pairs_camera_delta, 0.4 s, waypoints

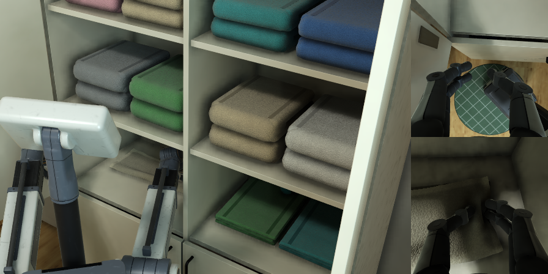R -13 169 1974, 41 43 80, 81 23 -54, 16, tips 0 -16 142, 12 18 144, -12 17 145. L -491 167 1826, 18 64 74, 84 29 -45, 26, tips 0 22 145, 12 -21 147, -12 -21 147. Camera 2026, 2 -86 -51

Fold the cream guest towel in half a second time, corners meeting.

R: position x=-4 y=-3 z=+3 rotation rx=-2.6 ry=-0.1 rz=-3.1 grip=-1 thumb thumb_x=+0 thumb_y=+0 thumb_z=+1 index index_x=+0 index_y=-2 index_z=+1 middle middle_x=+0 middle_y=-1 middle_z=+1 | L: rotation rx=+0.1 ry=+0.1 rz=+0.0 thumb thumb_x=+0 thumb_y=+0 thumb_z=+0 index index_x=+0 index_y=+0 index_z=+0 middle middle_x=+0 middle_y=+0 middle_z=+0
